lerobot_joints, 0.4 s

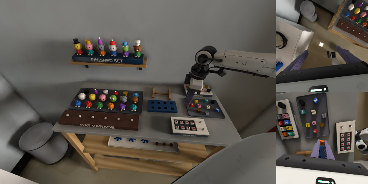R joints 97 84 -106 103 -92 81 -21, 392 -471 64, 0 -1 -100, -64 76 -1, 17. L joints 129 42 -115 76 -63 99 -150, 508 302 311, 0 0 -100, 0 -100 0, 128. Torso joints 323. Base. Head -29 42. Camera 143 -40 519, 65 -36 -67, -48 -88 0
{"right_j1.pos": 97.4, "right_j2.pos": 83.6, "right_j3.pos": -106.3, "right_j4.pos": 102.7, "right_j5.pos": -91.7, "right_j6.pos": 81.1, "right_j7.pos": -20.9, "right_grip.pos": 14, "left_j1.pos": 129.0, "left_j2.pos": 41.9, "left_j3.pos": -115.3, "left_j4.pos": 76.2, "left_j5.pos": -63.3, "left_j6.pos": 99.1, "left_j7.pos": -149.8, "left_grip.pos": 100, "t1.pos": 323.0, "forward.pos": 0.0, "left.pos": 0.0, "turn_left.pos": 0.0, "pan.pos": -28.7, "tilt.pos": 42.1}

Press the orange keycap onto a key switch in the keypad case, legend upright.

{"right_j1.pos": 95.1, "right_j2.pos": 83.8, "right_j3.pos": -104.8, "right_j4.pos": 120.1, "right_j5.pos": -94.5, "right_j6.pos": 81.5, "right_j7.pos": -15.8, "right_grip.pos": 0, "left_j1.pos": 129.0, "left_j2.pos": 41.9, "left_j3.pos": -115.2, "left_j4.pos": 76.3, "left_j5.pos": -63.3, "left_j6.pos": 99.1, "left_j7.pos": -149.8, "left_grip.pos": 100, "t1.pos": 323.0, "forward.pos": 0.0, "left.pos": 0.0, "turn_left.pos": 0.0, "pan.pos": -28.7, "tilt.pos": 42.2}
